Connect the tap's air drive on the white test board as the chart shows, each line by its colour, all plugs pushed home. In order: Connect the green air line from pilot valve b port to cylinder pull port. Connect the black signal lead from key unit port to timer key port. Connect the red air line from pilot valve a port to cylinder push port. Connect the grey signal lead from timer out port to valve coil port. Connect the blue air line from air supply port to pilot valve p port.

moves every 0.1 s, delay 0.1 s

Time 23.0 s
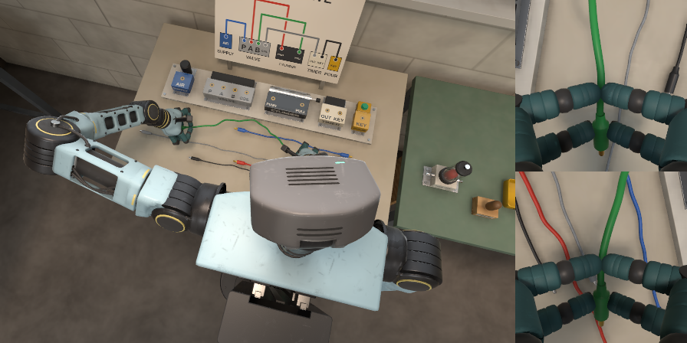C574 R533765335491591540555471578000t519493609i519508609m481512608r481488608e560735242 L442764362541589519501520402000t519507609i519492608m481488608r481512608e397657305

R504490545520511509500 L539490530508486478500
R504491544519509511500 L538491530508486478500
R505492542518507514500 L536492529507486478500
R505492540517505516500 L534493529507486478500
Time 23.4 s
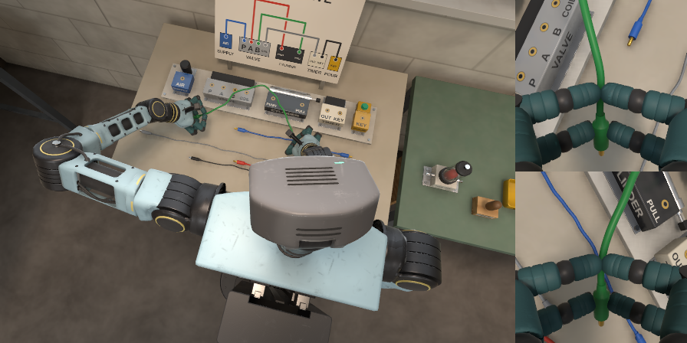C574 R534762350488580559567463564000t519493609i519508609m481512608r481488608e559735245 L454760372557576532521525405000t519507609i519492608m481488608r481512608e394671300

R505493538516504518500 L532494528507486478500
R505493537516504519500 L530495527508486478500
R505494534516504519500 L527495525508486479500
R506495532516503519500 L524496524508486479500
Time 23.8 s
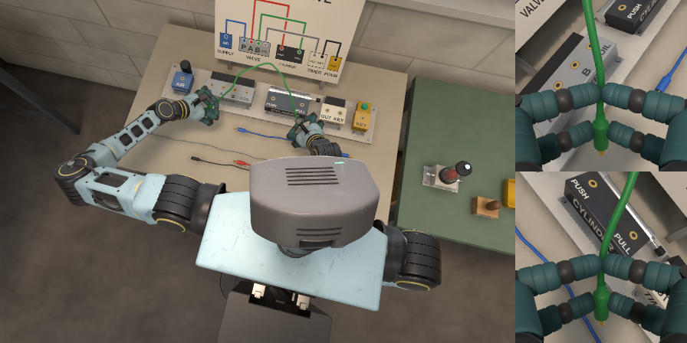C574 R535759364477565572577467555000t519493609i519508609m481512608r481488608e561735249 L465758382567558546540523412000t519507609i519492608m481488608r481512608e396690295

R506496529516503519500 L521497523507485480500
R506496528516503519500 L520499522508484481500
R506497526515504519500 L518500521508482482500
R506498525515504519500 L516501520508481482500
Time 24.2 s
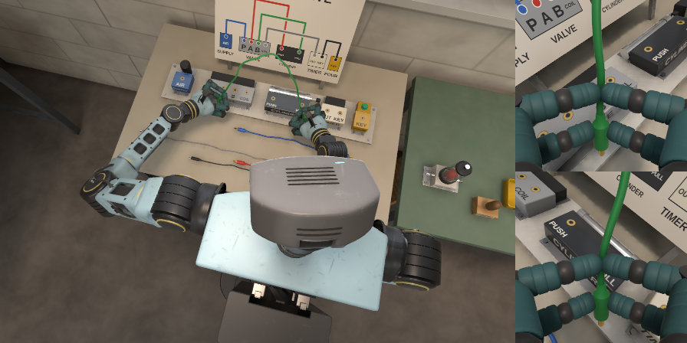C574 R536758374468546583585475547000t519493609i519508609m481512608r481488608e565736252 L472756390570538561559519421000t519507608i519492608m481488608r481512608e404707291

R507499522515504519500 L513501519508481483500
R506500521516504519500 L511502518508481483500
R506501519516504518500 L510503517508481484500
R507503518515504518500 L509505516508481484500i500511492
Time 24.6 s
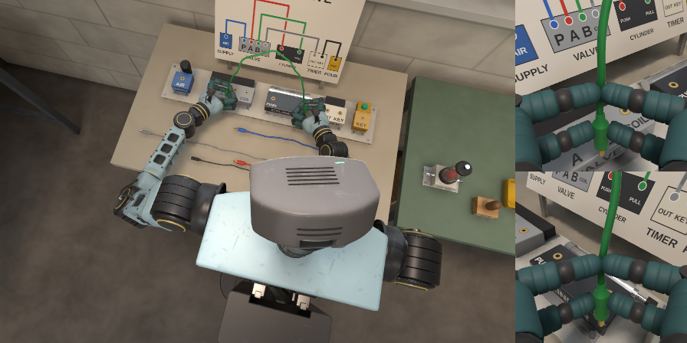C574 R537756382464524590590486540000t519493609i519508609m481512608r481488608e573736257 L476756397561519577576512436000t519507608i519492608m481488608r481512608e418722285

R508506516513503517500 L507506515507482485500
R509508515511503515500 L506508514506484486500
R507510515508502510500 L507510514504488490500
R502510516505501506500 L508511514503492494500
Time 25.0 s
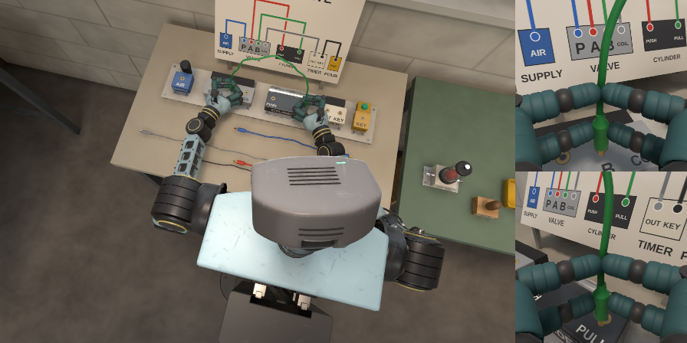C574 R538758388465504593593498536000t519493609i519508609m481512608r481488608e587733269 L478757403548503588588503452000t519507608i519492608m481488608r481512608e440734282

R499507512 L506509510
hold
hold
L501500499
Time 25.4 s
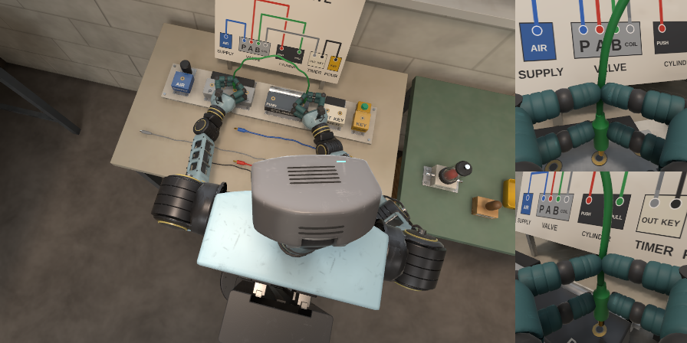C574 R538760392465500594594500535000t519493609i519508609m481512608r481488608e589730277 L480760407544500590590500456000t519507608i519492608m481488608r481512608e451736284

hold
R500500499
hold
hold
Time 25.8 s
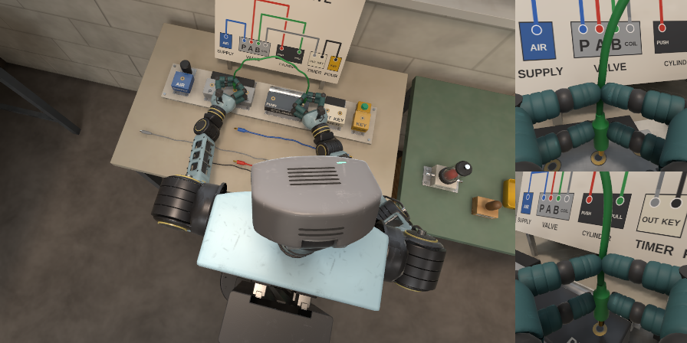C574 R538760392465500594594500535000t519493609i519508609m481512608r481488608e589730277 L480760407543500590590500457000t519507608i519492608m481488608r481512608e451736284

hold
hold
R500501498 L498500499
R499503497 L497502499
R499504498 L497503500
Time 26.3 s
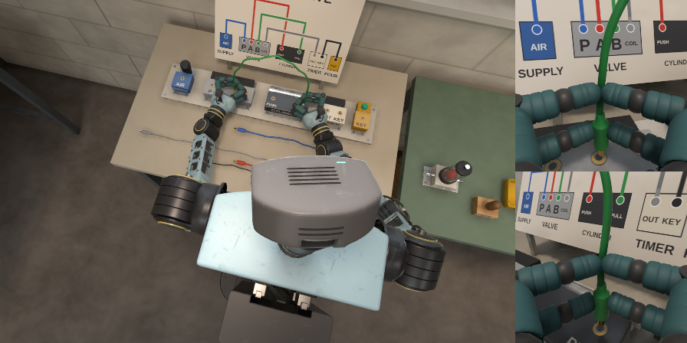C574 R538760392465500594594500535000t519493609i519508609m481512608r481488608e589730277 L480760407543500590590500457000t519507608i519492608m481488608r481512608e451736284

R499504499 L499503500
R500503501 L500503501
R500503501 L501503501
R500504500 L501504500
